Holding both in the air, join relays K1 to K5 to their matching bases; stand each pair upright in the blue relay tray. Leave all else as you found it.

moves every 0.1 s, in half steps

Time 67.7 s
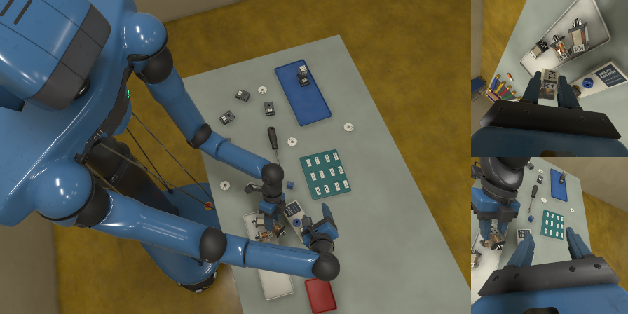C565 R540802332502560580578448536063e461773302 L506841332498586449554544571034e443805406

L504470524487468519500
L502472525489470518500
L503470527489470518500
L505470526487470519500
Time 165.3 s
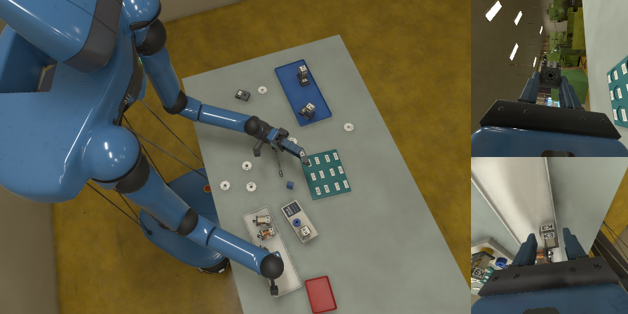C565 R498863305491597524406500465052e433805328 L535824393575482437527596505039e417807445

R502446494
R500476496
R498506500
R500512502
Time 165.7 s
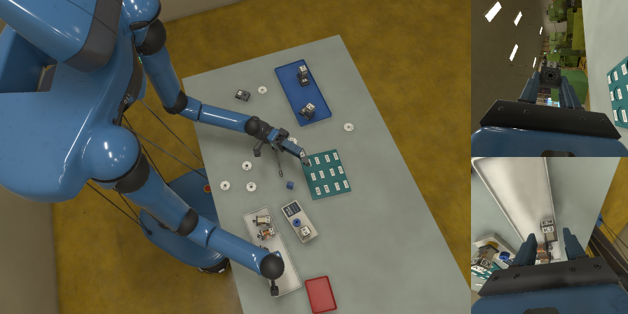C565 R499860304491597524406500465052e433805328 L535824392575482437527596505039e417807445

hold
hold
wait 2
R500510502500498500500
R502522504
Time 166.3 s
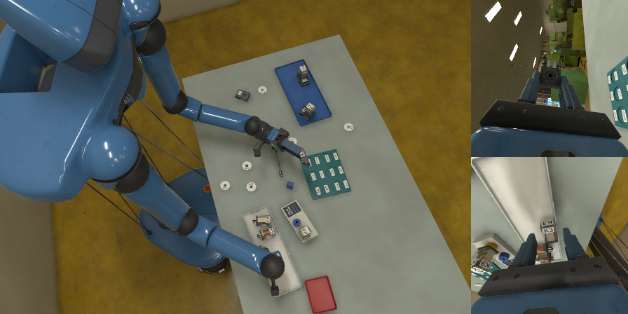C565 R499861304491597524406500465052e434805328 L535824392575482437527596505039e417807445

R502536506
R498546508
R498542506
R498532504
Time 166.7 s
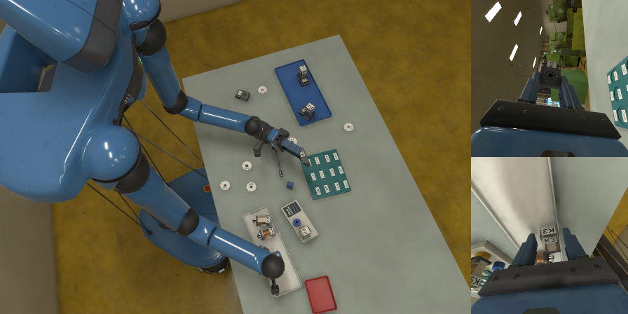C565 R499870306490596524407500464052e434805328 L535824392575482437527596505039e417807445

R498520504
R498512502
hold
R500500500
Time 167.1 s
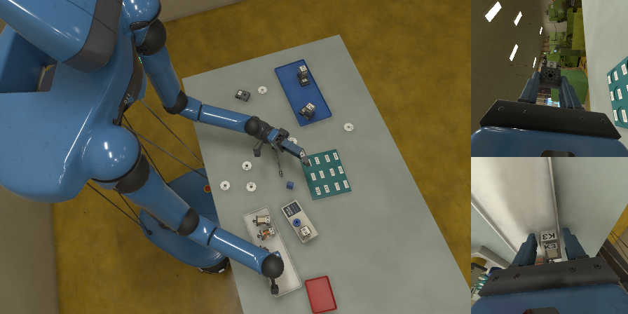C565 R499873306491597524407500464052e434805328 L535824392575482437527596505039e417807445

R500498500500500500460
R500500500500500500460
R500500500500500500460
R500498500500500500460
R500498500500500500462
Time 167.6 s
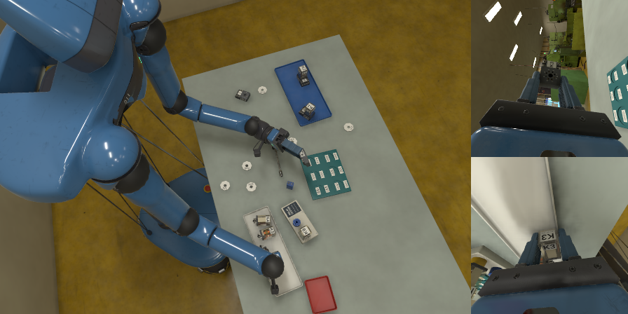C565 R499873306491597524407500464037e434805328 L535824392575482437527596505039e417807445

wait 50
R500498502
hold
hold
hold
hold
R500498500500500500516
hold
hold
hold
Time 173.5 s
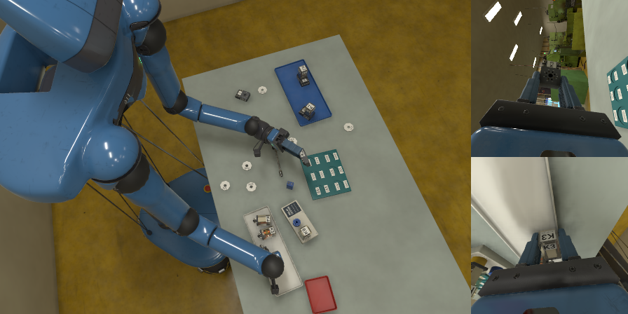C565 R499873307491596525407500464036e434805328 L535824392575482437527596505039e417807445

hold
hold
hold
hold
R500492498 L505504522504492496500
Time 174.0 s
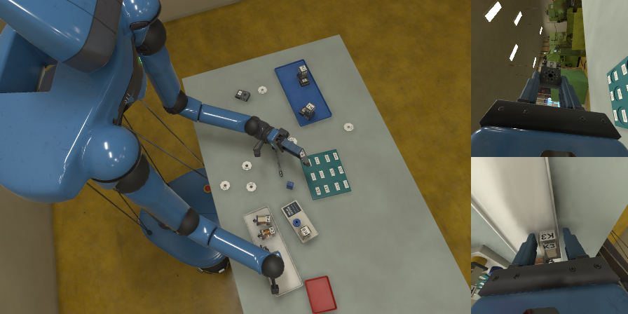C565 R499873307491597524407500464052e434805328 L535824392575482437527596505039e417807445

R500482498 L512510546506486494500
R500462496 L514512554506484494500
R502444492 L514510550506484492500
R504438492 L507506532
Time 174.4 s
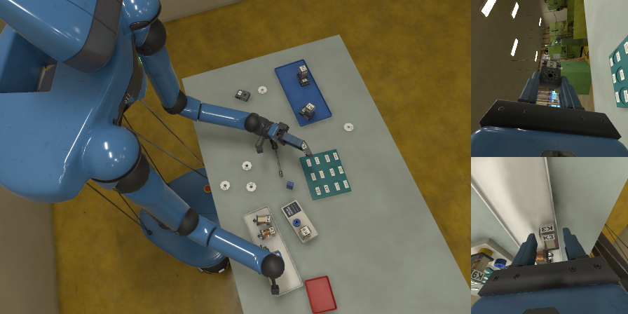C565 R499865305491597524407500464052e433805328 L538826403581481444531594513039e417807445

R502446492
R500478496
R500506500
R500512502 L500500500
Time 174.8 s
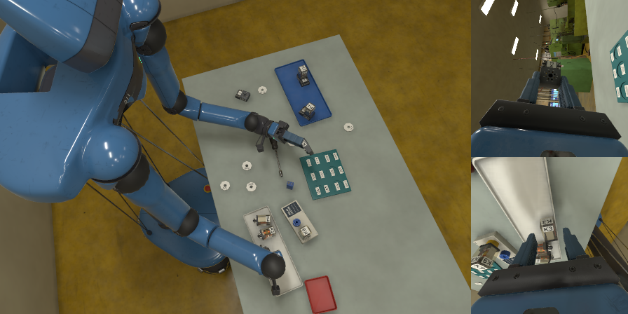C565 R499859304491597524407500464052e434805327 L538827404581480445532594513039e417807445

hold
hold
hold
hold
R500510502500498500500
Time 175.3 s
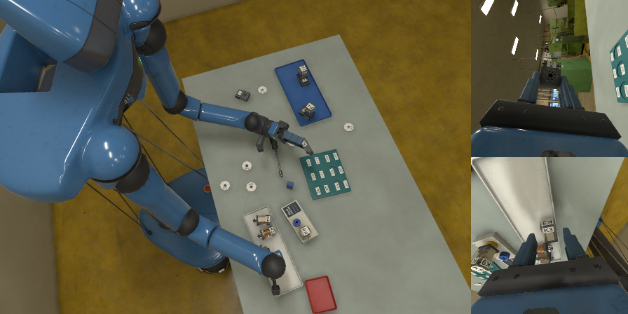C565 R499860305491597524407500464052e434805327 L538827404581480445532594513039e417807445

R500522506
R500536508
R500544508
R498542506
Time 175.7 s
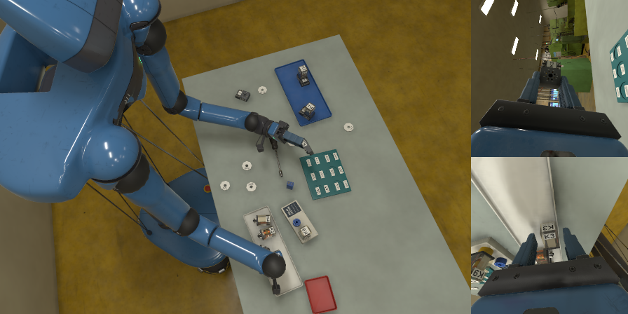C565 R499867306490596525407500464052e434805328 L538827404581480445532594513039e417807445

R498534504
R498522504
R500510502
hold
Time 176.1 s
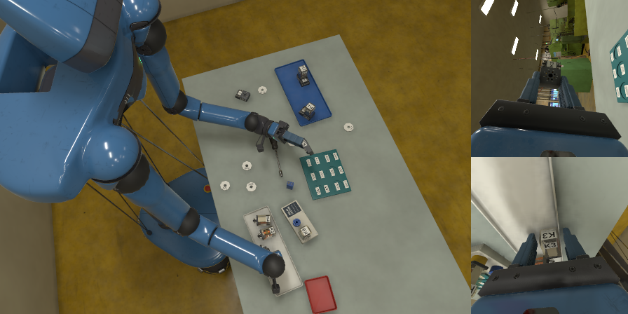C565 R499873307490596524407500464052e434805328 L538827404581480445532594513039e417807445

R500500500
R500500500500498500460
R498500500500498500460
R500498500500500500460
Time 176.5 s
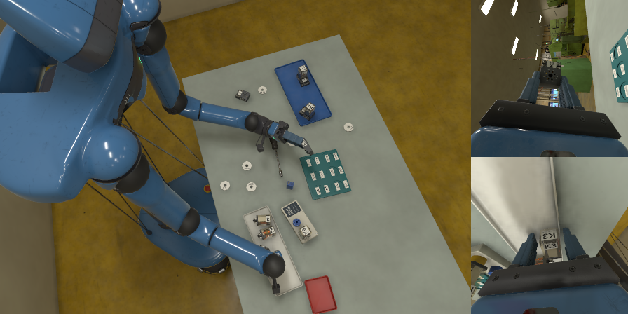C565 R499873307490596524407500463050e434805328 L538827404581480445532594513039e417807445

R500500500500500500460
R500500500498500500463
hold
R498500500500500500500
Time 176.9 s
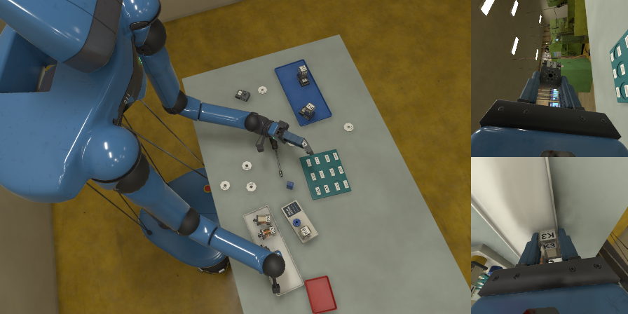C565 R499873307490597524407500463036e434805328 L538827404581480445532594513039e417807445

hold
hold
hold
hold
R500500500
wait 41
R500500500498500500516
hold
hold
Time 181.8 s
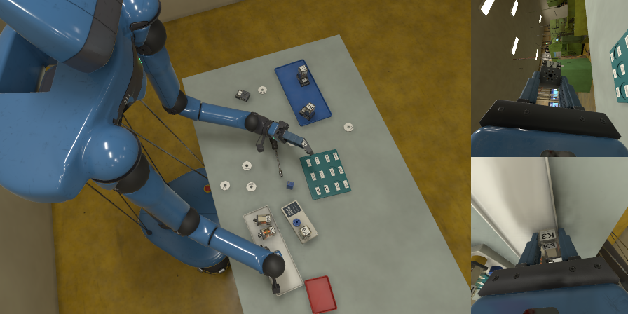C565 R499873307490597524407500463036e434805328 L538827404581480445532594513039e417807445

hold
hold
hold
hold
hold
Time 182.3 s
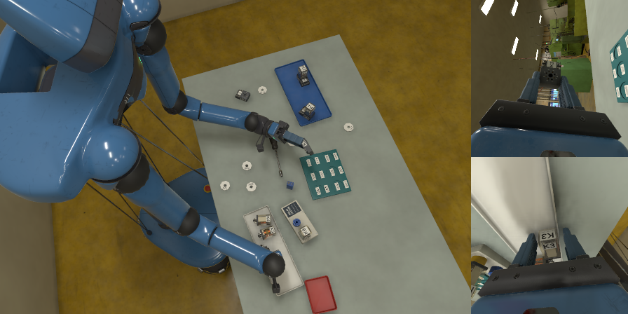C565 R499873307490597524407500463052e434805328 L538827404581480445532594513039e417807445

R500492500 L498506486502502502500
R500482498 L497514468502506504500
R500462494 L494526446504510508500
R502446492 L492534432506512510500
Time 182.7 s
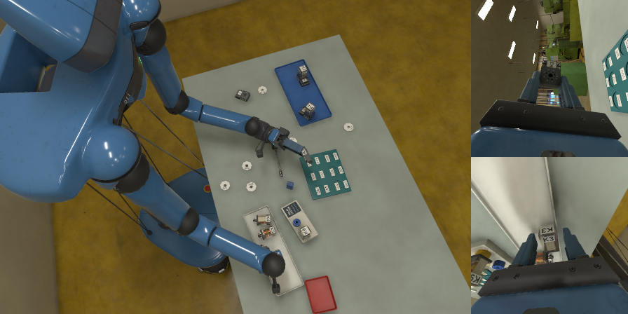C565 R499867306490597523407500463052e434805328 L537831395579485440529595514039e419807445

R504440492 L492528440506512508500
R504446492 L493520460504508506500
R502476496 L495510482
R498506502 L500502496500502500500
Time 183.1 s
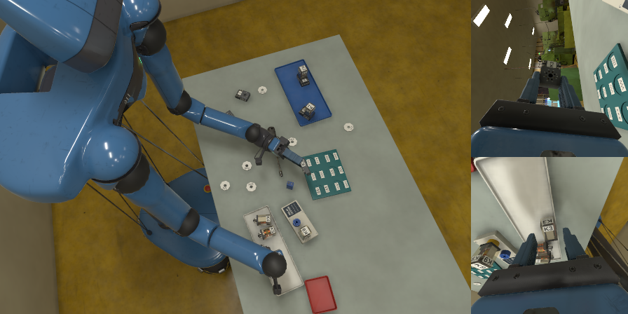C565 R500859305490597524407500463052e434805327 L536835388577489436526595515039e421807444

L500498500
R500504502
hold
hold
hold
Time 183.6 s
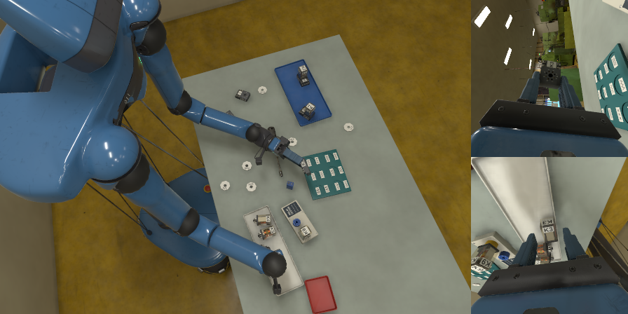C565 R500860305490597524407500463052e434805328 L536835388576489436526595515039e421807444

R502510502
R502522504502498500500
R500536506
R500544506
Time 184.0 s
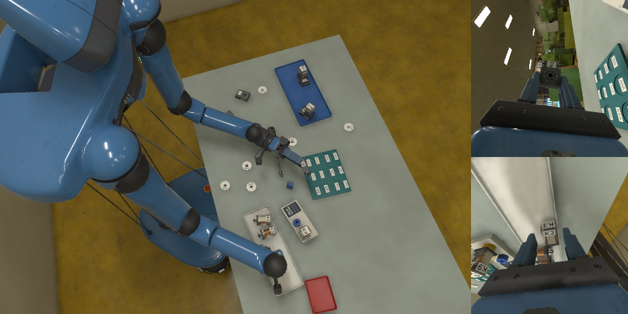C565 R500865306490596524407500462052e435805328 L536835388576489436526595515039e421807444

R498542506
R498532504
R498520502
R500510502
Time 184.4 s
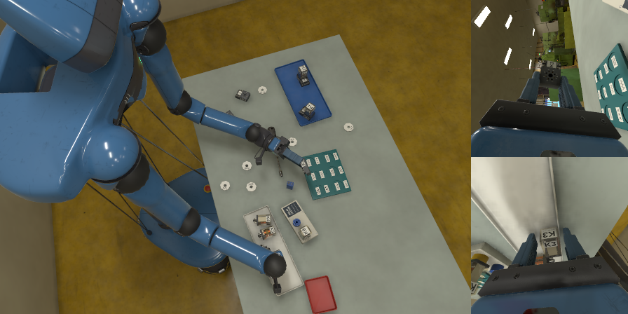C565 R500872307490596525407500462052e435805328 L536835388576489436526595515039e421807444

R500504500
hold
hold
R500500500500500500460
R498500500500500500460
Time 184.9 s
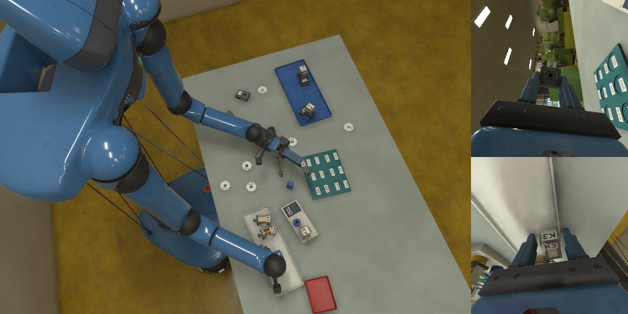C565 R500873307490596524407500462052e435805328 L536835388576489436526595515039e421807444

R500500500500500500460
hold
R500498502500500500460
R498500502500500500463
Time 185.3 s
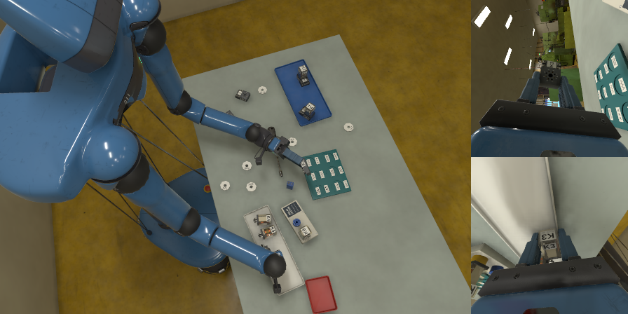C565 R500873307490596525407500462036e435805328 L536835388576489436526595515039e421807444

hold
hold
hold
hold
R500500500
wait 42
R500500500498500500516
hold
hold
hold
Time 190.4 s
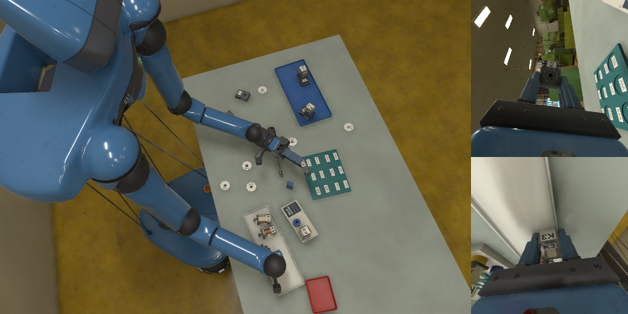C565 R500873307490596524407500463040e435805328 L536835388576489436526595515039e421807444

hold
hold
hold
hold
R500492498 L492496514496498500500
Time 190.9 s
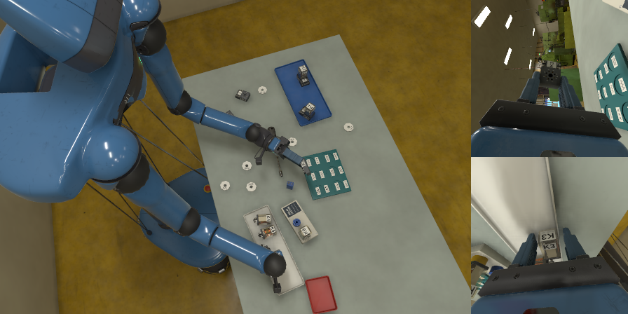C565 R500873307490597524407500463052e435805328 L536835388576489436526595515039e421807444

R500482498 L487492528492498498500
R500462496 L483488535492498498500
R502444492 L485490533492498498500
R504438490 L491494520
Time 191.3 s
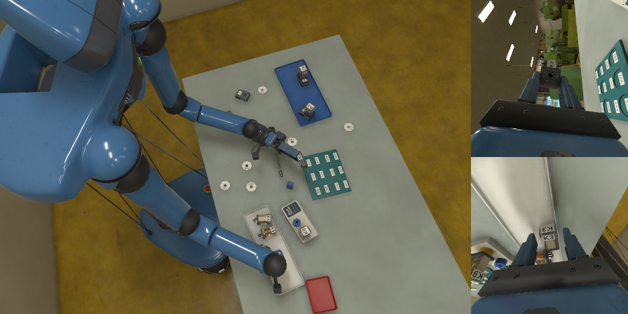C565 R500865306490597524407500463052e434805328 L533833395577485438527596510039e417807445

R502446492
R500478498
R500506502
R500512502
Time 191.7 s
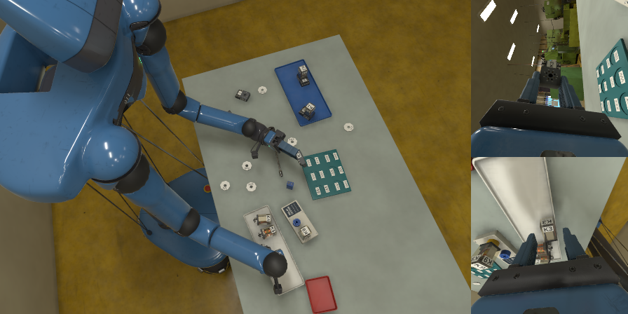C565 R500859305490597524407500463052e435805327 L533833395577484438527596509039e416807445

hold
hold
hold
hold
R500510502500498500500
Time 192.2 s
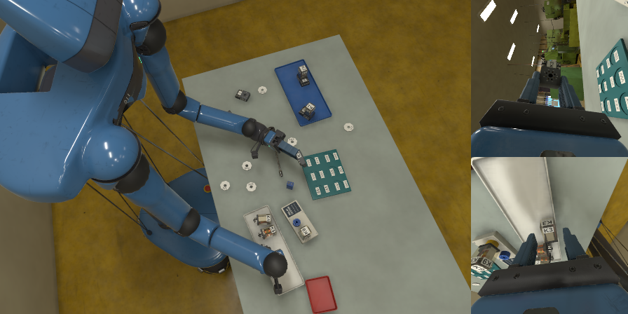C565 R501860305490597524407500462052e435805327 L533833395577484438527596509039e416807445

R502522506
R500536508
R498544508
R498542506
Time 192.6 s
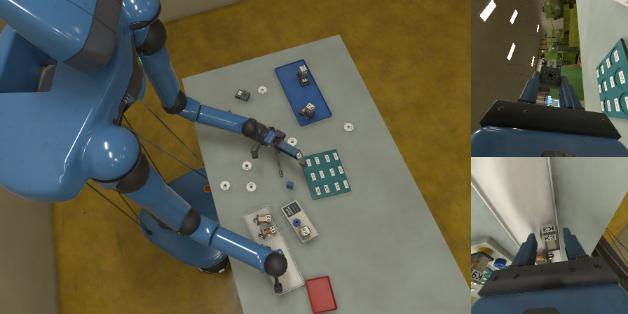C565 R500869307490597524408500462052e435805328 L533833395577484438527596509039e416807445

R498532504
R498520502
R498512502
hold
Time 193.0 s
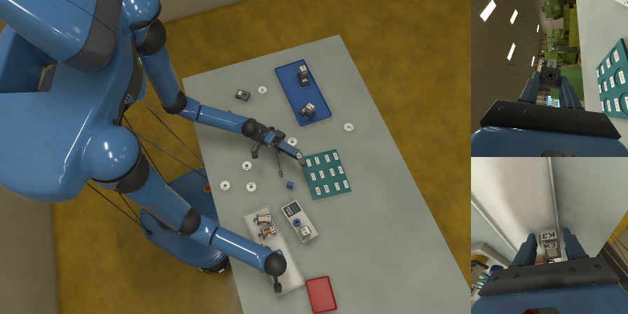C565 R500873308490597524408500462052e435805328 L533833395577484438527596509039e416807445

R500500500
R500500500500500500460
R500500500500500500460
R500498500500500500460
hold
R500500500500500500460
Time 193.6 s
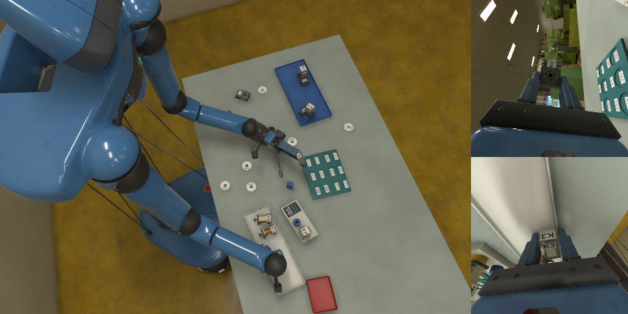C565 R500873308490597524408500462037e435805328 L533833395577484438527596509039e416807445

R500500500500500500463
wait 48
R500502500
hold
hold
hold
R500502500500498500516
hold
hold
hold
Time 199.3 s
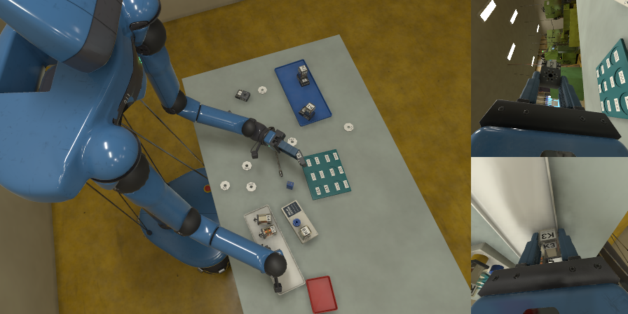C565 R500873308490597524408500462039e435805328 L532833395577484438527596509039e416807445

hold
hold
hold
hold
R500492498 L508492504500498500500
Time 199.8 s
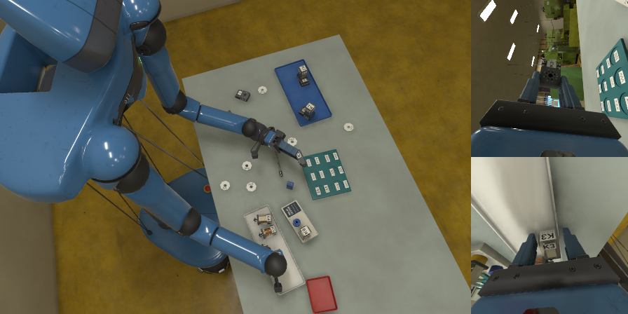C565 R500873308490597524408500461052e435805328 L533833395577484438527596509039e416807445

R500482498 L520484507498496498500
R502462496 L534474511498494498500
R504446492 L544468512498492498500
R504440490 L540472511498494496500
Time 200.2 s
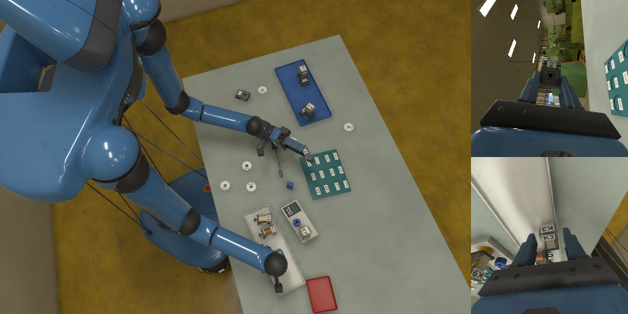C565 R501865306490597524408500461052e435805328 L540828398579483442528596509039e420807445

R502446492 L526482507498496498500
R500476498 L512490504
R498506502
R498512502
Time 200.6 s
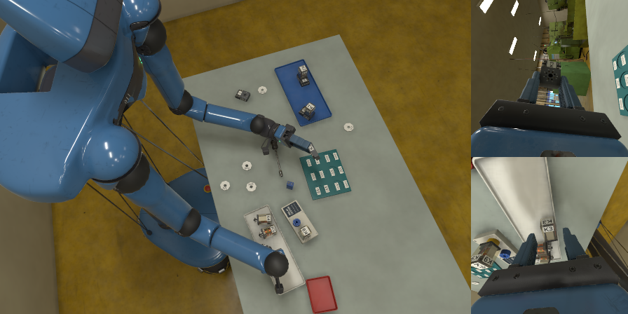C565 R501859306490597524408500461052e435805327 L543825399580481443528595509039e422807444

hold
hold
hold
hold
R500510502
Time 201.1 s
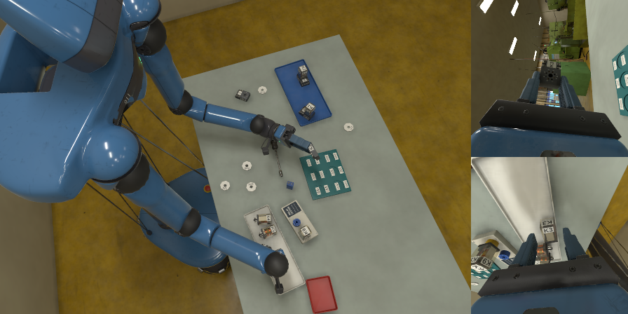C565 R501860306490597524408500461052e435805327 L543825399580481443528595509039e422807444

R502524506
R500536506
R498544506
R498542506
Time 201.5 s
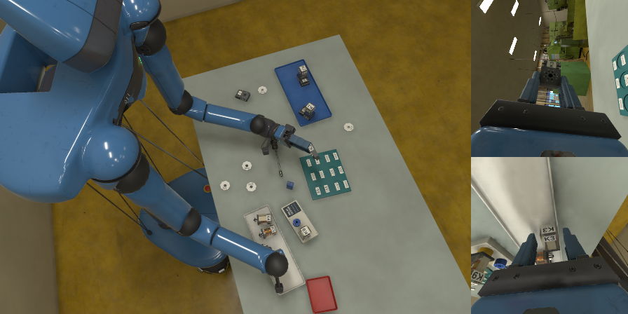C565 R501869307489596524408500461052e435805327 L543825399580482443528596509039e422807444

R498532504
R498520502
R498510502
R498504502
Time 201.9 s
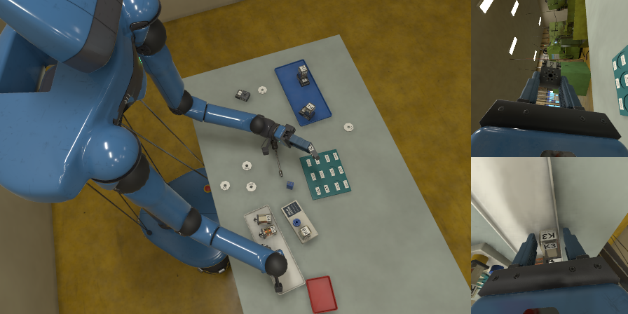C565 R501873308490596524408500461052e435805328 L543825399580481443528595509039e422807444

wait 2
R500500500500500500460
R500500500500500500460
R500498500500500500460
hold
R500500500500500500460
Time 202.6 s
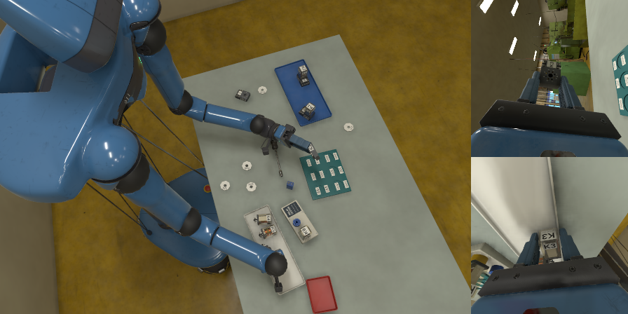C565 R501873308490597524408500461037e435805328 L543825399580481443528595509039e422807444

R500500500500498500463
hold
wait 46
R500500500500500500516
hold
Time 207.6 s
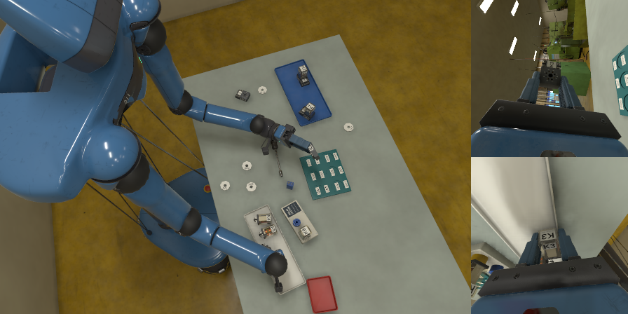C565 R501873308490596524408500461036e435805328 L543825399580481443528595509039e422807444

hold
hold
hold
hold
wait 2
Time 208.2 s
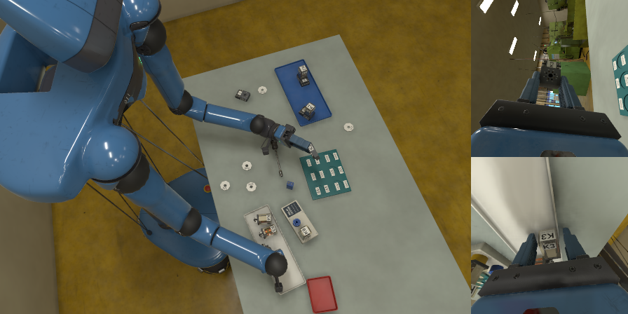C565 R501873308490596524408500461052e436805328 L543825399580481443528595509039e422807444

R500492498 L504502492500502498500
R500482498 L511504478502502498500
R502464496 L521510457504504500500
R504446492 L528516441506508500500
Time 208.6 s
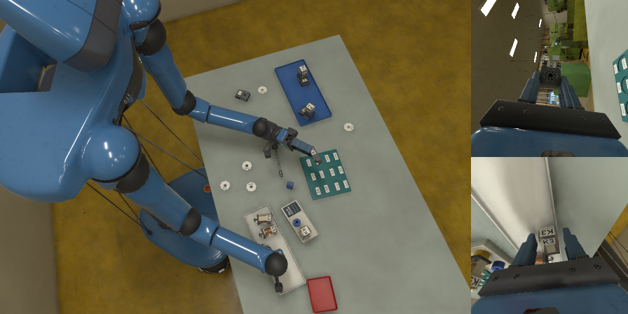C565 R501869307490596524408500461052e435805328 L546827394579482442529595510039e427807443

R504440490 L532516435506508500500
R504446492500500500500 L532516437506508500500
R502476498 L522512453504506500500
R498506502 L513506474502504502500
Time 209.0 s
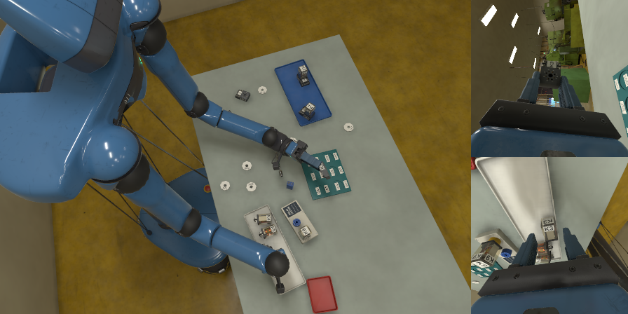C565 R502858306490597524408500461052e436805327 L553830381576483437530595511039e439805439

R498512502 L506504488
R498504502
hold
hold
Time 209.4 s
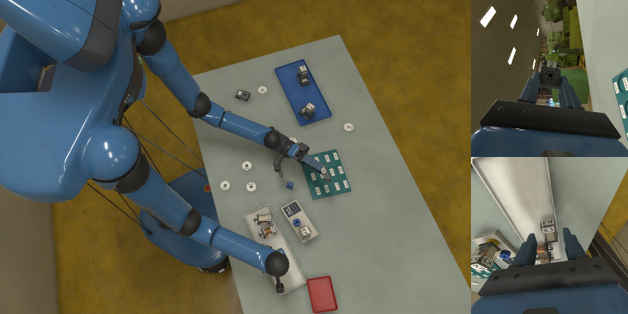C565 R502860306490597524408500461052e436805327 L553830379575484436530595512039e441804438

hold
R500510502
R500524504
R498536506
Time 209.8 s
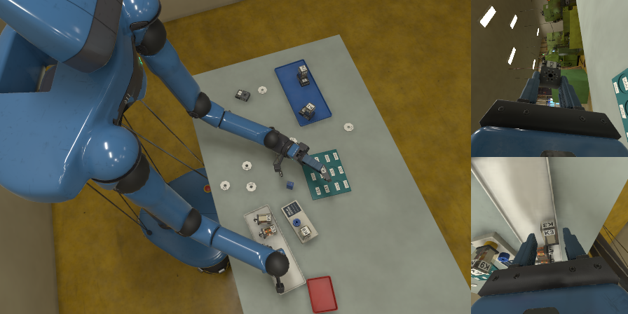C565 R502864307490596524408500461052e436805327 L553831379575484436530595512039e440804438

R498544508
R498540506
R498530504
R498520504
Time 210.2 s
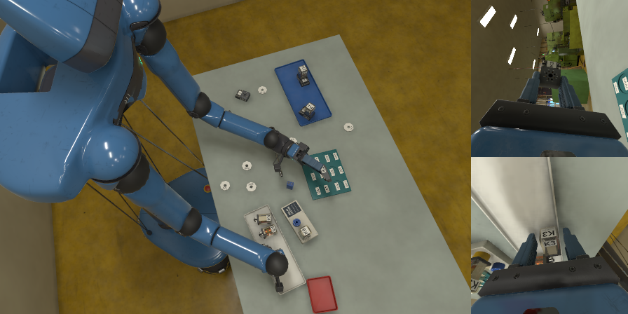C565 R501872308490596524408500461052e436805328 L553831379575484436530595512039e440804438

R498510502
R500504500
hold
hold
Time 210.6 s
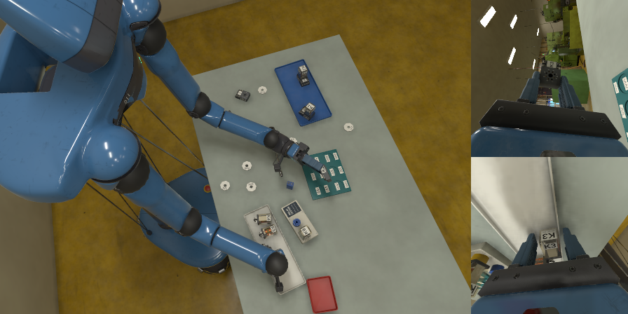C565 R501873308490596524408500461052e436805328 L553831379575484436530595512039e440804438

R500498500500498500460
R498498500500498500460
R498500500500500500460
hold
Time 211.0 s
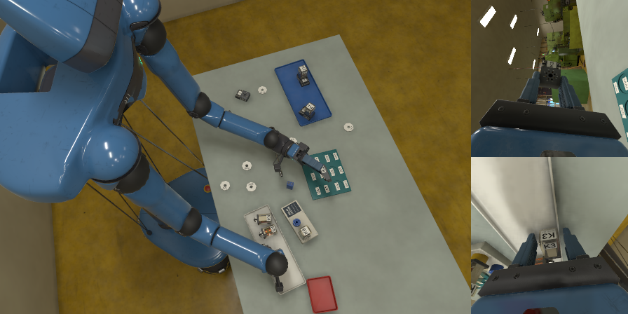C565 R501873308489596524408500460048e436805328 L553831379575484436530595512039e440804438

hold
R500498500500500500460
hold
hold
R500500500498500500500
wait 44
R500500500498500500516
